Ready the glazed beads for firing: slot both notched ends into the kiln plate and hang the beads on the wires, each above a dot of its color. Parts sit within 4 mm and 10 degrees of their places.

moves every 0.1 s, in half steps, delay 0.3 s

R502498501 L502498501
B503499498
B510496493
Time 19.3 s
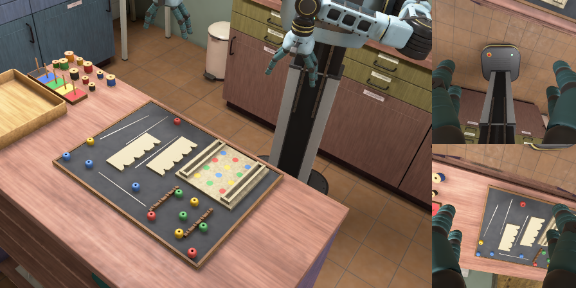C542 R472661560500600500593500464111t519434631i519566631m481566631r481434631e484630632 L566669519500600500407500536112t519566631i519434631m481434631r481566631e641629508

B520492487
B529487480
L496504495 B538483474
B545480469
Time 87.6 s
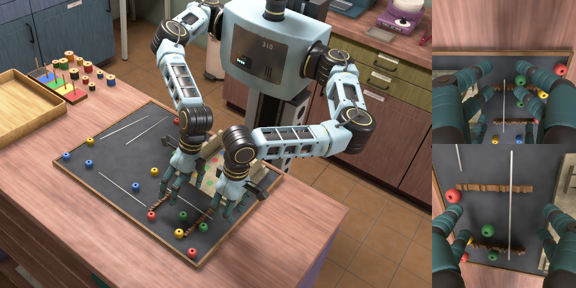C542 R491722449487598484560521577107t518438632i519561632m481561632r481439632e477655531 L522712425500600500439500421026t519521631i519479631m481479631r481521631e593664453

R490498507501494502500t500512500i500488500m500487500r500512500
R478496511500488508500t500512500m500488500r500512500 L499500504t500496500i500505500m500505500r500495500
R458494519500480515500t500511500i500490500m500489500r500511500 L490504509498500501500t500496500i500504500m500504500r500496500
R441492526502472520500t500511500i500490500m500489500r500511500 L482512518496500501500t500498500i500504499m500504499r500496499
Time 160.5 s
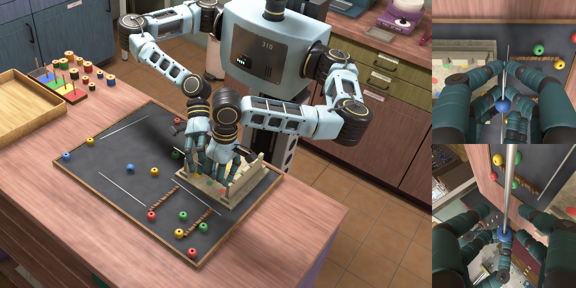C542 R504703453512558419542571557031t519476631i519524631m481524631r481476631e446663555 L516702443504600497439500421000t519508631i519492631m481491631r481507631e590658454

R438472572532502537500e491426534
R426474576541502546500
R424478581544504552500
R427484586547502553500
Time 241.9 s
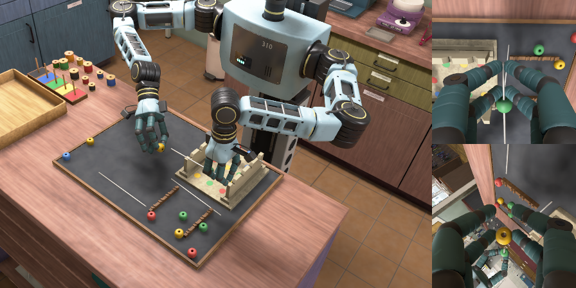C542 R470706473517556419541571558016t519483631i519516631m481517631r481483632e435669589 L516702443505600497439500420000t519507631i519491631m481492631r481507631e589660454

R526492495m500492498
R526496488
R527498486
R532498480r500508497
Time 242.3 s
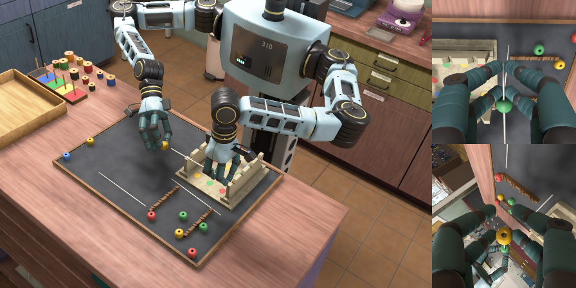C542 R473704473518556419541570558016t519483631i519516631m481517631r481483631e435669589 L516702443505600497439500420000t519507631i519491631m481492631r481507631e589660454

R539500476
R549500467
R559500460m500491497e514506435
R566498456
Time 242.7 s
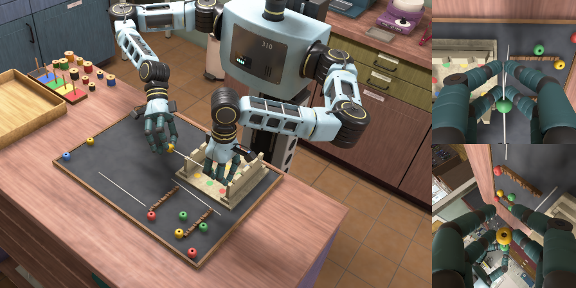C542 R478704469518556419541570558016t519483631i519516631m481517632r481483631e436670583 L516702443505600497439500420000t519507631i519491631m481492631r481507631e589660454

R570498454
R567498457
R560498462m500490497r500509497
R545498470
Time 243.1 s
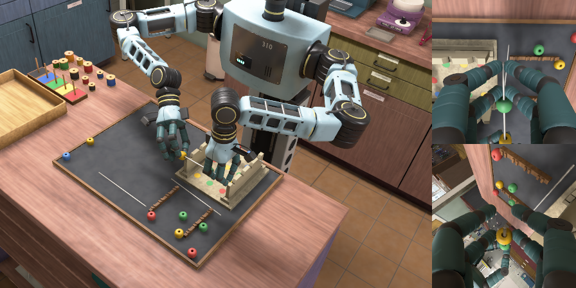C542 R487704463518556419541570558016t519483631i519516631m481517631r481483631e437671575 L516702443505600497439500420000t519507631i519491631m481492631r481507631e589660454

R532498480
R518498491
hold
hold
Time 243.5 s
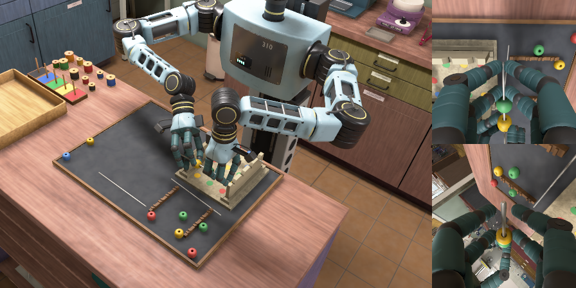C542 R497704456518556419541570558016t519483631i519516631m481517631r481483631e442673563 L516702443505600497439500420000t519507631i519491631m481492631r481507631e589660454

Rm500490496
R501500502
hold
hold
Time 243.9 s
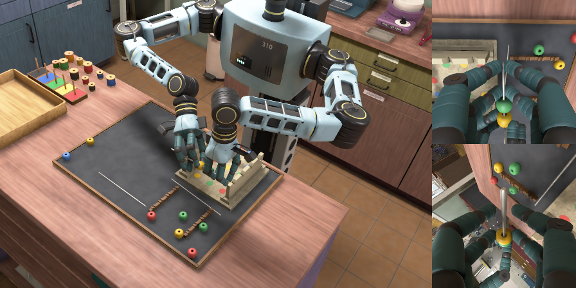C542 R498704455518556419541570558016t519483631i519516631m481517631r481483631e443673562 L516702443505600497439500420000t519507631i519491631m481492631r481507631e589660454

hold
Rr500510497
Rt500494500i500507500m500496497r500503498
Rt500492500i500508500m500499498r500500498
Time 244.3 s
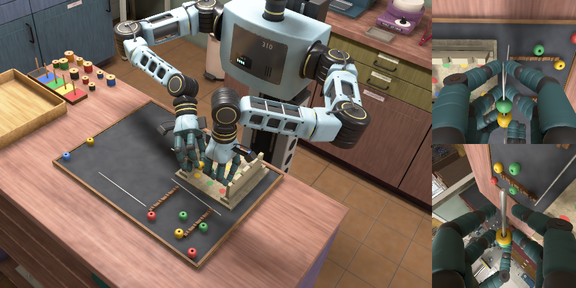C542 R498704455518556419541570558016t519483631i519516631m481517631r481483631e443674562 L516702443505600497439500420000t519507631i519491631m481492631r481507631e589660454

Rm500501498r500499498
Rm500502499r500498499
Rm500502499r500498499
Rm500503500r500497500
